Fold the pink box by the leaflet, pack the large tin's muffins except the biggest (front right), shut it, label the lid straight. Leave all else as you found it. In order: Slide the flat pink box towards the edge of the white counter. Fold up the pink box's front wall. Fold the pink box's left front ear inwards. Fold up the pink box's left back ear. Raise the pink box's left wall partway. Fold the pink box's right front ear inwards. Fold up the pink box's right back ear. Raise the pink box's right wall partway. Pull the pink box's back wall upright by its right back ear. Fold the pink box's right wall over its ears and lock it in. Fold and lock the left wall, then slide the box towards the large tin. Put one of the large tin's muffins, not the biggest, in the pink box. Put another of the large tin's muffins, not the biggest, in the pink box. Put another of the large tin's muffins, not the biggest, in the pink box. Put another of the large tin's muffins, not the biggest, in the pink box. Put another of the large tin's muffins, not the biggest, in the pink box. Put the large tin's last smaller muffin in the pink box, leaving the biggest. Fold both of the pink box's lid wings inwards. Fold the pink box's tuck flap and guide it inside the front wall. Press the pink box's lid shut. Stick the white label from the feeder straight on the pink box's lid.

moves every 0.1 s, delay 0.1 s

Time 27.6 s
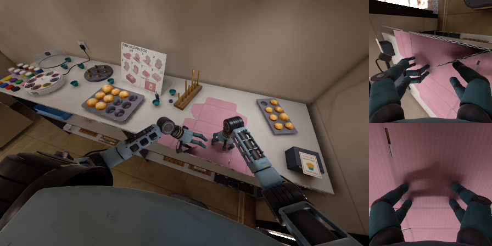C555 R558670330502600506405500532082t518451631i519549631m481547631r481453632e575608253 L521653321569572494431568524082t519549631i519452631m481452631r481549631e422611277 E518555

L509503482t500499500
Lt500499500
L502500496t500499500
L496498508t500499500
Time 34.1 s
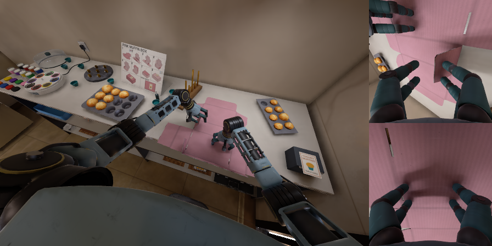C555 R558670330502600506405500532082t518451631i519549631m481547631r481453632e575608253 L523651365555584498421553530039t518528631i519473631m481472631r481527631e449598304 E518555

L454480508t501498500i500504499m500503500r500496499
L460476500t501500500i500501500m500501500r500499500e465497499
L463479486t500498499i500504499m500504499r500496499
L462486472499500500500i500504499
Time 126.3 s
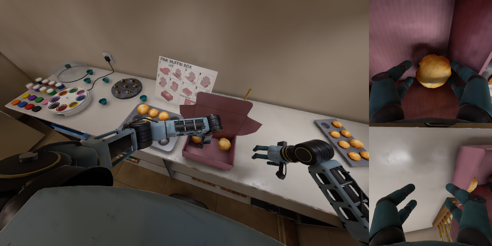C555 R594643300491596528406483530058t518463631i519537631m481537631r481463631e612595210 L523662337481595524408474530072t518544631i519456631m481456631r481544631e460596304 E518555

L501477496
L502464494
L503454492i500499500m500499500r500501500
L499449493
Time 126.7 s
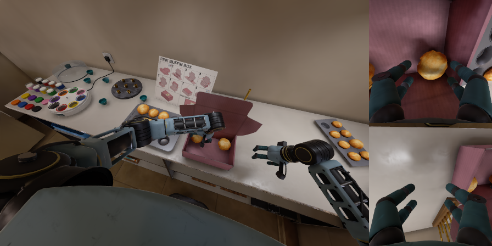C555 R594643300491596528406483530058t518463631i519537631m481537631r481463631e612595210 L524654336481595524408474530072t518544631i519456631m481456631r481544631e459595305 E518555

L490450495499501499500
L472462501498501498500e470490512
L454475508497501497500
L440485512497501497500
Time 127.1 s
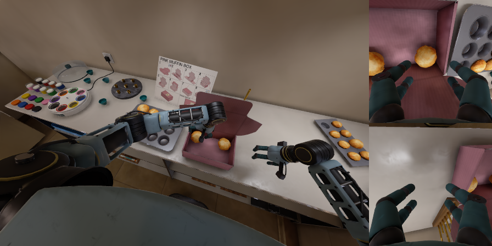C555 R594643300491596528406483530058t518463631i519537631m481537631r481463631e611595210 L519640335483596524408476531073t518544631i519455631m481456631r481544631e455592308 E518555

L434490515496501496500
L432493516496501496500
L433496518496501496500
L433498520496501496500
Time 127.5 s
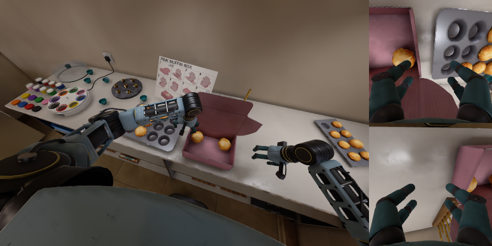C555 R594643300491596528406483530058t518463631i519537631m481537631r481463631e612595209 L500637340488597520407482533073t518544631i519455631m481456631r481544631e435590309 E518555

L434501522497501496500
L436503525497500496500
L437505527497500496500
L437506529496501496500
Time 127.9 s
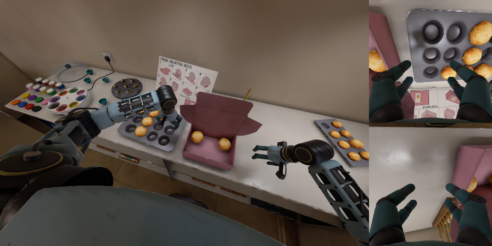C555 R594643300491596528406483530058t518463631i519537631m481537631r481463631e612595210 L476638348494599515407489534073t518544631i519455631m481456631r481544631e412584303 E518555

L438507530496501496500
L438507530497501496500
L438508530497501496500
L438508530497501496500
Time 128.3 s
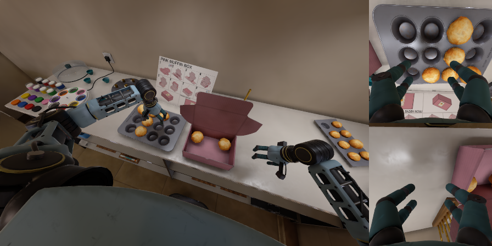C555 R594643300491596528406483530058t518463631i519537631m481537631r481463631e612595210 L459640357499599511407495536073t518544631i519455631m481456631r481544631e404580299 E518555

L441507528497501496500
L458505519
L477502510500500498500
hold
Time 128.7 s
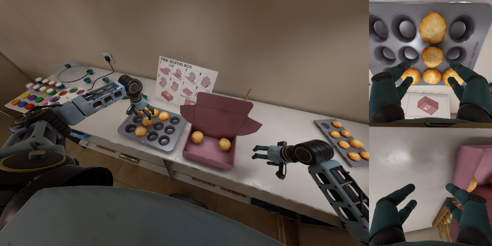C555 R594643300492596528406483530058t518463631i519537631m481537631r481463631e612595209 L442643365503600508407500537073t518544631i519455631m481456631r481544631e400576297 E518555

hold
hold
hold
hold
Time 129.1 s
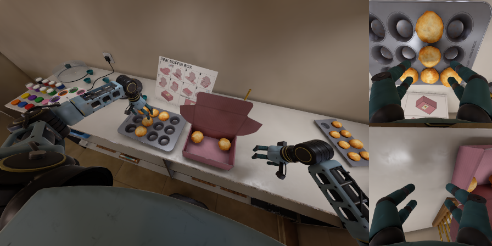C555 R594643300492596528406483530058t518463631i519537631m481537631r481463631e612595210 L441643366504600508407500537073t518544631i519455631m481456631r481544631e399576296 E518555

hold
L501499499
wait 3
L502518499497500501500
L504535499495500502500
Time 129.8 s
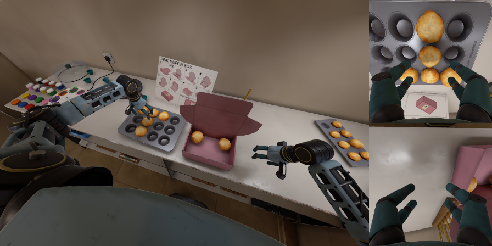C555 R594643300492596528406483530058t518463631i519537631m481537631r481463631e612595210 L441643366504600508407500537073t518544631i519455631m481456631r481544631e400576297 E518555

L505544499495500502500
L504542499497500502500
L502535499
L500529498
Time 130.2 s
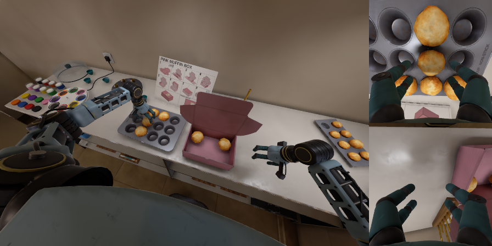C555 R594643300492596528406483530058t518463631i519537631m481537631r481463631e612595209 L442655366502600503407501537073t518544631i519455631m481456631r481544631e405581299 E518555

L500519498
hold
hold
Lt500494500i500506500m500506500r500494500
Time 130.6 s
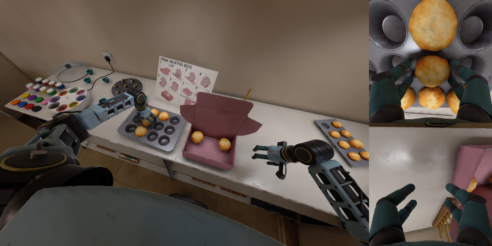C555 R594643300492596528406483530058t518463631i519537631m481537631r481463631e612595210 L442662366501600503407500537073t518544631i519455631m481456631r481544631e408585299 E518555

Lt500488500i500512500m500512500r500488500
Lt500488500i500512500m500512500r500488500
Lt500499500i500502500m500503500r500498500
Lt500498500i500502500m500503500r500498500
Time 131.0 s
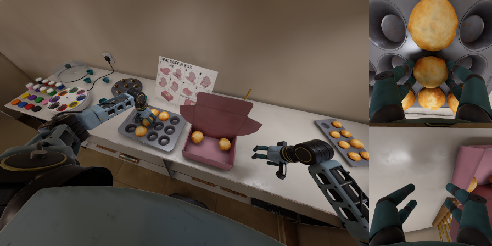C555 R594643300492596528406483530058t518463631i519537631m481537631r481463631e612595210 L442663366501600503407500537055t518535631i519464631m481464631r481535631e408585299 E518555

Li500503500m500502500r500498500
L500498499m500503500
L500493499
L500487499
L500479499t500498500
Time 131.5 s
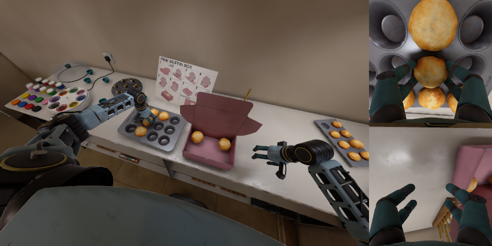C555 R594643300492596528406483530058t518463631i519537631m481537631r481463631e612595210 L442662366501600503407500537052t518534631i519466631m481467631r481534631e408584299 E518555

L500471499m500502500r500498500
L500458498502500499500
L501449497503500498500t500498500
L508448492504500498500t500498499i500503499
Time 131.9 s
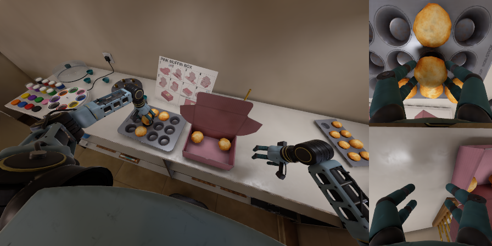C555 R594643300492596528406483530058t518463631i519537631m481537631r481463631e612595209 L442654366501600504407500537051t518534632i519466631m481467631r481533631e405581298 E518555

L518454487503500497500r500498499e486481497
L533467480502499497500m500502500e494490500
L545480473500499496500t500498500
L554490468499499495500
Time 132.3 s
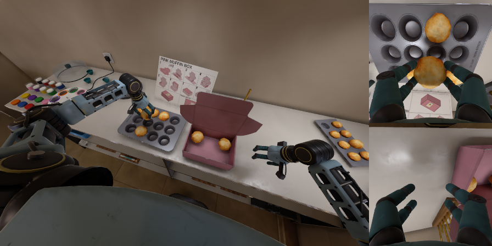C555 R594643300492596528406483530058t518463631i519537631m481537631r481463631e612595210 L449637362504600508407501536049t518533631i519467631m481468631r481532631e400575297 E518555

L559495466499499495500
L560497465499499495500m500502500r500498500
L561498464499499495500
L560498464499499495500i500502500
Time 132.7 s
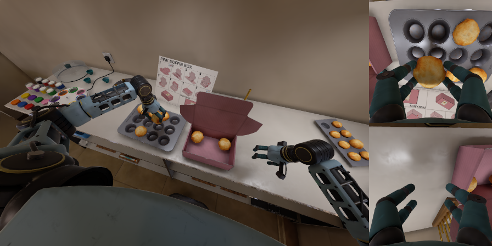C555 R594643300492596528406483530058t518463631i519537631m481537631r481463631e612595210 L466636353509599508407506535048t518532631i519468631m481468631r481532631e403578299 E518555

L560498464499499495500
L561499464499499495500
L561499464499499495500
L561500464499499495500
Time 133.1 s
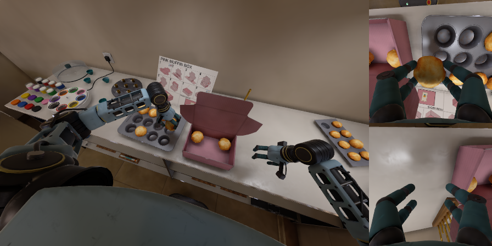C555 R594643300492596528406483530058t518463631i519537631m481537631r481463631e612595210 L488635340514599507406511534048t518532631i519468631m481468631r481532631e413586302 E518555

L560500464499499495500m500502500
L560500464499499495500
L560500464500499495500
L560500465500499495500
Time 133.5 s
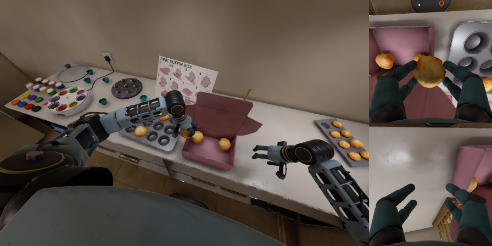C555 R594643300492596528406483530058t518463631i519537631m481537631r481463631e612595210 L506636330518598506407515532048t518532631i519468631m481468631r481532631e423591304 E518555

L560500465500499494500t500498500
L560501464499499494500
L560501464499499495500r500498500
L560501464499499495500i500502500m500503499
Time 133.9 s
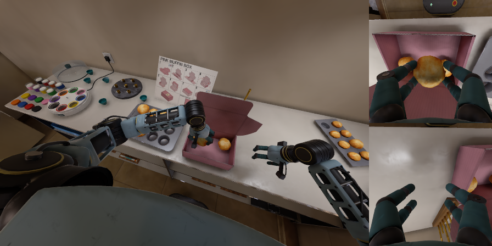C555 R594643300492596528406483530058t518463631i519537631m481537631r481463631e612595210 L526636319523597506407520531047t518531631i519468631m481468631r481532631e438596305 E518555

L556500466500499495500
L540500475
L521499486500500497500m500502500r500498500
hold
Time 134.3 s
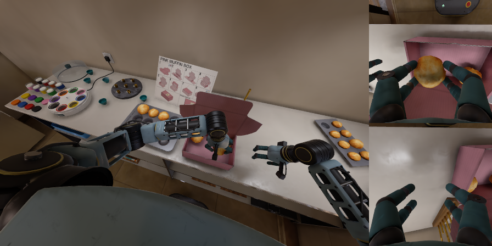C555 R594643300491596528406483530058t518463631i519537631m481537631r481463631e611595210 L544637308528596506408525530047t518531631i519468631m481469631r481532631e454599303 E518555

hold
hold
hold
hold
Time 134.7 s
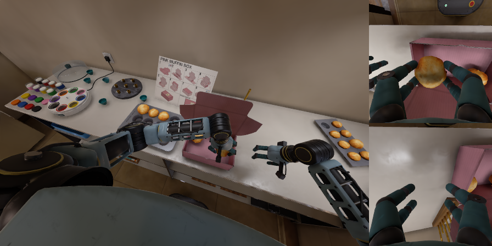C555 R594643301491596528406483530058t518463631i519537631m481537631r481463631e612595210 L546636307529596505408526530047t518531631i519468631m481469631r481532631e455599302 E518555

hold
L498499500
Li500502500
hold
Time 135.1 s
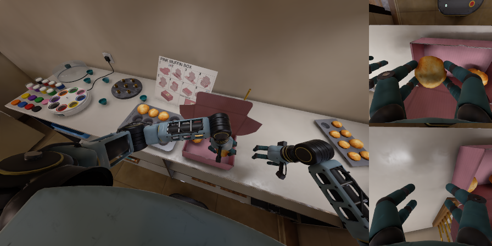C555 R594643300491596528406483530058t518463631i519537631m481537631r481463631e612595210 L546636307529596505408526530047t518531631i519468631m481469631r481531631e455599302 E518555

hold
hold
L502516500
L505533500
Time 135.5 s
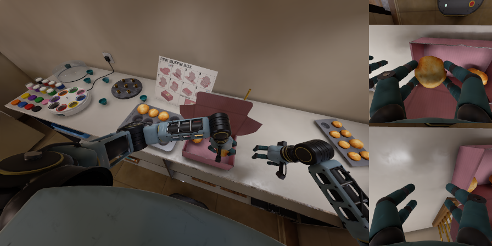C555 R594643300491596528406483530058t518463631i519537631m481537631r481463631e612595210 L546637307529596505408526530046t518531631i519469631m481469631r481531631e455599302 E518555

L507547501
L507550501
L506544501
L504535500
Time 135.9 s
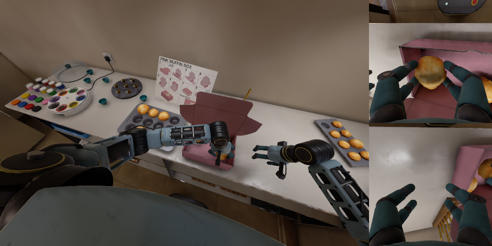C555 R594643300491596528406483530058t518463631i519537631m481537631r481463631e612595210 L549651308529596505408526530046t518531631i519469631m481469631r481531631e456602299 E518555

L503528499
L503523500
L501516500t500501500i500499500m500499500r500501500
Lt500506500i500494500m500494500r500506500
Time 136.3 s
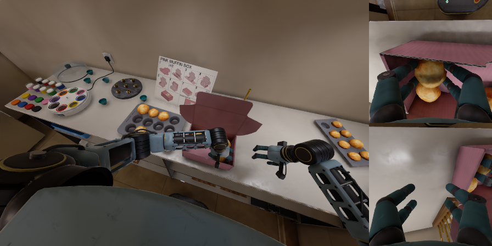C555 R594643300491596528406483530058t518463631i519537631m481537631r481463631e612595210 L550661308529596505408526530046t518531631i519469631m481469631r481531631e458604297 E518555

Lt500510500i500490500m500490500r500509500
L499500499t500509500m500491500r500508500
L499500499t500505500
Lr500503500
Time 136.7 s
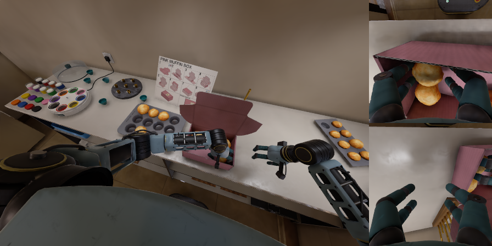C555 R594643301491596528406483530058t518463631i519537631m481537631r481463631e612595210 L551662308529596505408526530064t518541631i519460631m481460631r481539631e458604296 E518555

hold
L498498499
L497488499
L494476499
L492462498
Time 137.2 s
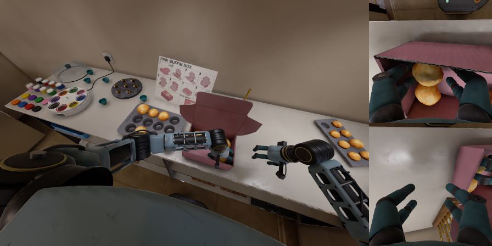C555 R594643301491596528406483530058t518463631i519537631m481537631r481463631e612595210 L550661308529596505408526530066t518541631i519459631m481459631r481541631e458604296 E518555

L489453498t500504500i500496500m500496500r500504500
L482449500500500501500
L474451504i500496500r500504500e482487516
L460464510500501503500
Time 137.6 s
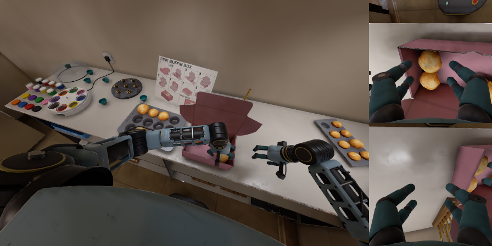C555 R594643301491596528406483530058t518463631i519537631m481537631r481463631e612595210 L548647308529595506408526530071t518544631i519457631m481456631r481543631e455602299 E518555

L448478516500501504500t500501500
L438489520500501505500
L434493522500501505500
L432495523501501505500
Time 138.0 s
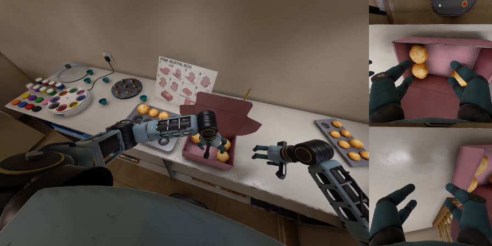C555 R594643301491596528406483530058t518463631i519537631m481537631r481463631e612595210 L533638312526596506408523531075t518545631i519455631m481455631r481545631e443599303 E518555

L432496523501501505500
L432496523501501505500
L432496523500501505500
L432496523500501505500
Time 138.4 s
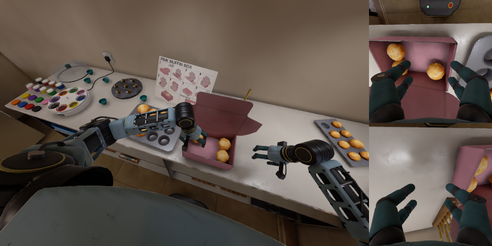C555 R594643300491596528406483530058t518463631i519537631m481537631r481463631e612595210 L512637320522597506407519532075t518545631i519455631m481455631r481545631e425594303 E518555

L433497524501501505500
L433499523501501506500
L433501523501501506500
L433504523500501505500
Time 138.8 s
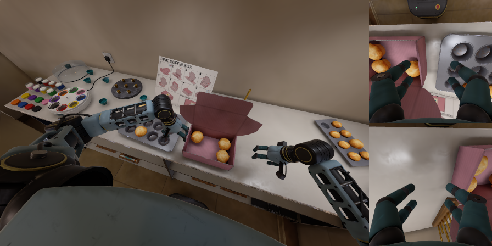C555 R594643300491596528406483530058t518463631i519537631m481537631r481463631e612595210 L490636328517598507407514533075t518545631i519455631m481455631r481545631e408585299 E518555

L434505523500501505500
L434506523501501505500
L434508522501501505500
L434508522501501505500
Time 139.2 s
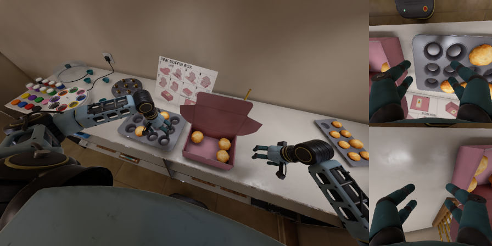C555 R594643301491596528406483530058t518463631i519537631m481537631r481463631e612595210 L468638335512599507407509535075t518545631i519455631m481455631r481545631e396576293 E518555

L434509522501501505500
L435509522501501505500
L438508521501501505500
L455505515501501504500
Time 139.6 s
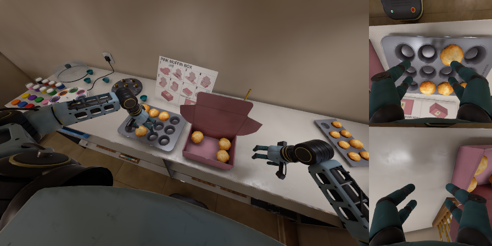C555 R594643301491596528406483530058t518463631i519537631m481537631r481463631e612595210 L447641343507599507407504536075t518545631i519455631m481455631r481545631e390567288 E518555

L475502508
hold
hold
hold
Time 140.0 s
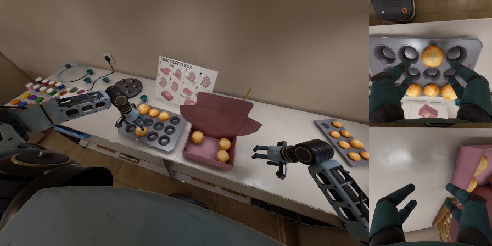C555 R594643301492596528406483530058t518463631i519537631m481537631r481463631e612595210 L436642347504600508407501537075t518546631i519455631m481455631r481545631e388564286 E518555

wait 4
L501500499
hold
hold
hold
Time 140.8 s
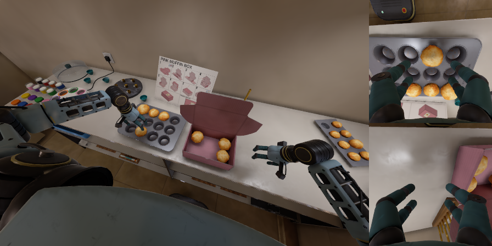C555 R594643301492596528406483530058t518463631i519537631m481537631r481463631e612595210 L436643347503600508407500537075t518546631i519455631m481455631r481545631e388564286 E518555

L500518500498500501500
L499535500496501502500
L500544500495501502500
L500542500
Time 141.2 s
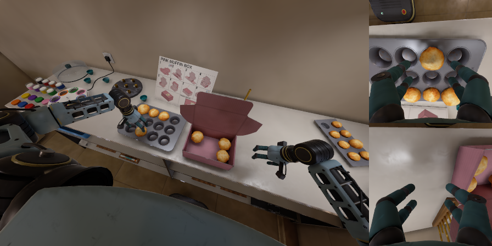C555 R594643301492596528406483530058t518463631i519537631m481537631r481463631e612595210 L435649348502600505407500537075t518546631i519455631m481455631r481545631e389567287 E518555

L500536499498500501500
L499529499
L500519498
hold
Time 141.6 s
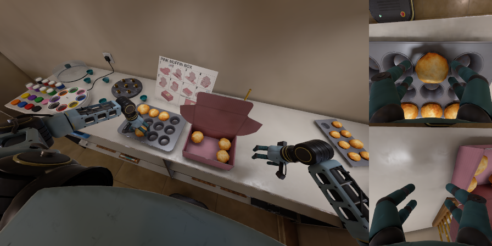C555 R594643300492596528406483530058t518463631i519537631m481537631r481463631e612595210 L435661348501600502407500537075t518546631i519455631m481455631r481545631e393575289 E518555

hold
Lt500494500i500506500m500506500r500494500
Lt500488500i500512500m500512500r500488500
Lt500488500i500512500
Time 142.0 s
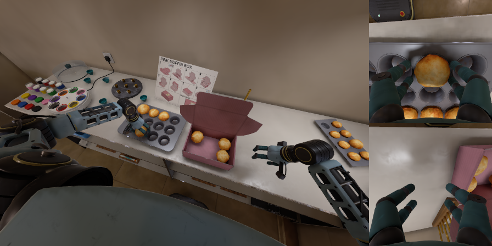C555 R594643301492596528406483530058t518463631i519537631m481537631r481463631e612595210 L435662348501600503407500537069t518542631i519457631m481457631r481543631e394576289 E518555

Lt500498500i500502500m500502500r500498500
L500498499t500499500i500502500m500502500r500497500
L500494499t500498500i500502500m500503500r500497500
L500488499
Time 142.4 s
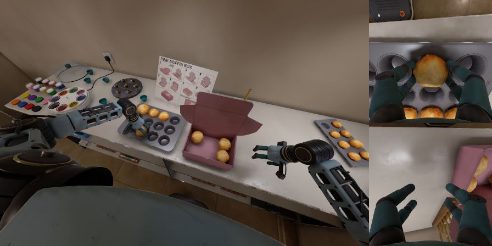C555 R594643300492596528406483530058t518463631i519537631m481537631r481463631e612595210 L435662348501600503407500537056t518536631i519464631m481464631r481537631e394576289 E518555

L500480499
L500472499501500499500i500502500
L500461498502501499500t500498500r500497500
L501452497503501499500m500503500
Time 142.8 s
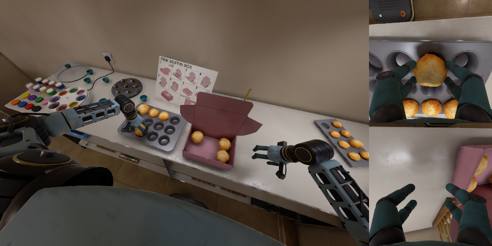C555 R594643300492596528406483530058t518463631i519537631m481537631r481463631e612595210 L435656348502600503407500537052t518534631i519466631m481465632r481535631e392573289 E518555

L507449495504500499500m500503499
L515453492504499500500i500503499
L530465487504499501500t500498499r500497499
L543477483503499503500m500502500
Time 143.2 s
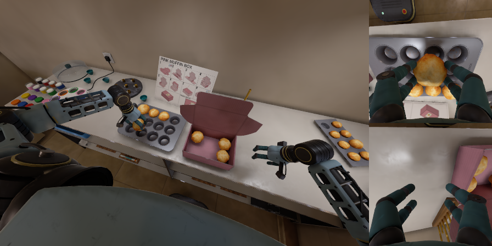C555 R594643301492596528406483530058t518463631i519537631m481537631r481463631e612595210 L438640346502600508407499537050t518533631i519467631m481467631r481534632e389565287 E518555

L554488479503499503500i500502500m500502500
L560493477503499504500e523530521
L563496475503499504500
L564497475503499505500
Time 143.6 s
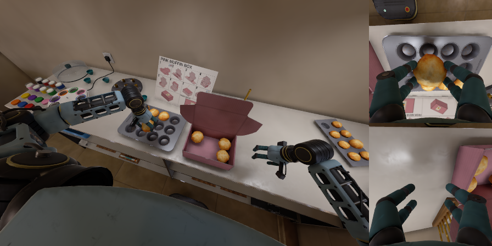C555 R594643301492596528406483530058t518463631i519537631m481537631r481463631e612595210 L455636340498599511407494536049t518532631i519468631m481467631r481533631e392570290 E518555

L564498475503499505500
L564498475503499504500
L564499475503499504500m500502500
L563500475503499504500
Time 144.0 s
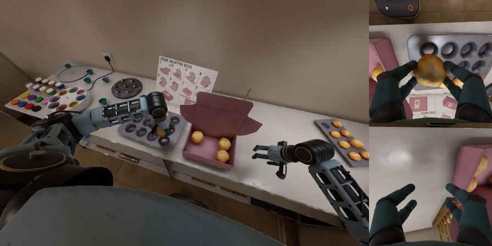C555 R594642300492596528406483530058t518463631i519537631m481537631r481463631e612595210 L476635332492599514407488534048t518532631i519468631m481467631r481532631e406582299 E518555

L563500474503499504500
L564500474503499504500m500502500e566511522
L564501474503499504500e568497525
L563501475503499504500e569486525
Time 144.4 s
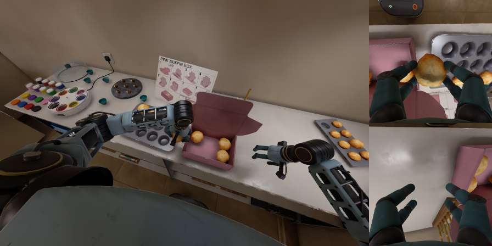C555 R594642300492596528406483530058t518463631i519537631m481537631r481463631e612595210 L497636324487598517407482533048t518532631i519468631m481468631r481532631e426591305 E518555

L562502475503499504500e571479522
L559501477503499504500e570476516
L541500483502499503500e551480509
L522499490
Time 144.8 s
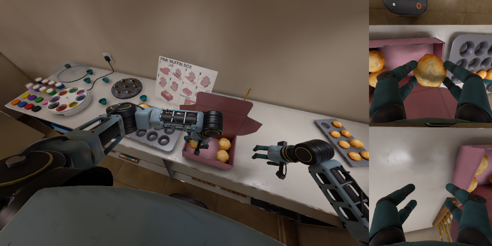C555 R594643300492596528406483530058t518463631i519537631m481537631r481463631e612595210 L517636317481596521408475531048t518532631i519468631m481468631r481532631e449586313 E518555

hold
L500500498500500499500
L498500499
hold
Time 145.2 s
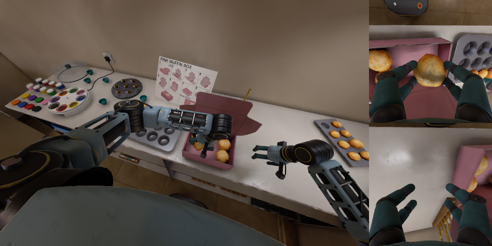C555 R594643300492596528406483530058t518463631i519537631m481537631r481463631e612595210 L521637315480596521408474530048t518532631i519468631m481468631r481532631e456583314 E518555

L498509501
L496525503
L494540505
L492548506
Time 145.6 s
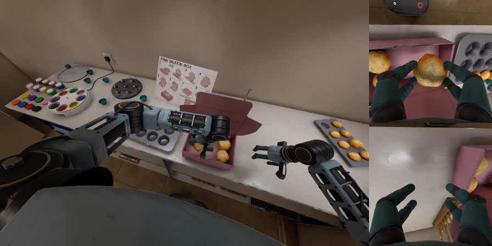C555 R594643300491596528406483530058t518463631i519537631m481537631r481463631e611595210 L520641316480596521408474530048t518532631i519468631m481468631r481532631e455584314 E518555

L492546506
L493539505
L495531504
L496526502t500499500
